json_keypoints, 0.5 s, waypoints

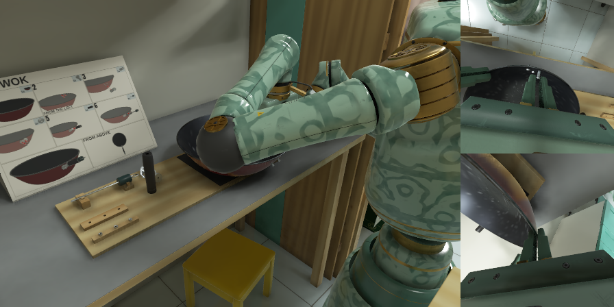R 363 37 99, 17 67 -72, -71 -42 -56, 5. L 361 155 140, -1 1 -100, 23 97 0, 8. Base. Camera 24 830 537, 49 -71 -50, -82 -57 1
{"right": {"points": [343.0, -43.7, 185.0, 371.7, 42.3, 105.5, 354.0, 31.9, 91.7]}, "left": {"points": [362.6, 154.0, 259.6, 364.2, 168.5, 139.7, 357.7, 140.9, 139.6]}, "base": [0.0, 0.0, 0.000]}

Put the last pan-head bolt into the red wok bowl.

{"right": {"points": [343.1, -43.6, 184.7, 370.3, 41.4, 103.8, 355.9, 33.0, 92.6]}, "left": {"points": [376.5, 153.2, 244.0, 374.3, 165.1, 124.2, 369.7, 145.3, 124.0]}}
